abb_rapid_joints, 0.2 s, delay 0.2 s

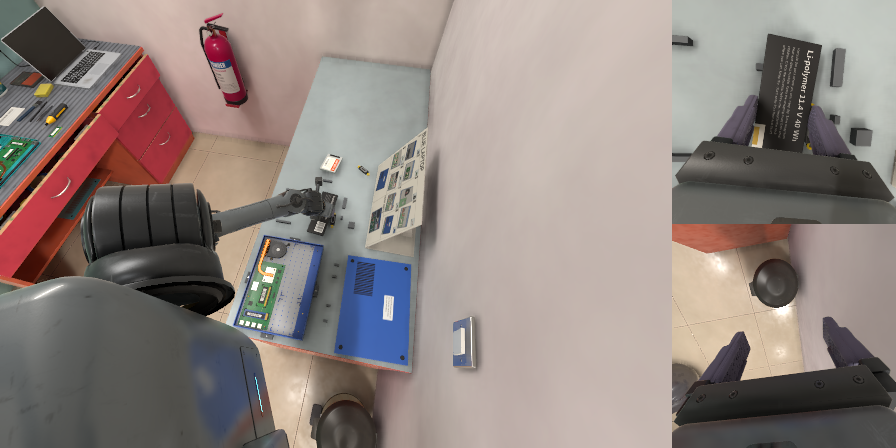R joints -34 60 -43 135 -6 -65 -167, 114 -223 160, 12 4 -99, 87 -49 9, 94. L joints -21 29 12 78 -15 -44 -113, 314 582 33, 26 33 -90, 79 -61 1, 65. Torso joints 648. Base. Head 70 63. Camera 181 60 961, 15 43 -89, 94 -33 0
T_ROB_R: MoveAbsJ [-34.3,59.7,-42.7,134.8,-5.5,-65.0,-167.1], vmax, fine, tool0;
T_ROB_R: g_MoveTo 94.0;
T_ROB_L: MoveAbsJ [-20.8,28.9,12.3,77.9,-15.2,-43.5,-113.0], vmax, fine, tool0;
T_ROB_L: g_MoveTo 64.9;
Set_torso [647.7];
Set_base [0.0,0.0,0.0];
Set_head [70.5,62.8];

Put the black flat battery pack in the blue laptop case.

T_ROB_R: MoveAbsJ [-34.4,59.8,-42.7,134.9,-5.5,-65.0,-167.1], vmax, fine, tool0;
T_ROB_L: MoveAbsJ [-31.0,25.9,15.7,94.6,-14.8,-51.1,-110.3], vmax, fine, tool0;
T_ROB_L: g_MoveTo 55.3;
Set_base [-0.1,0.1,0.0];
Set_head [70.4,62.8];
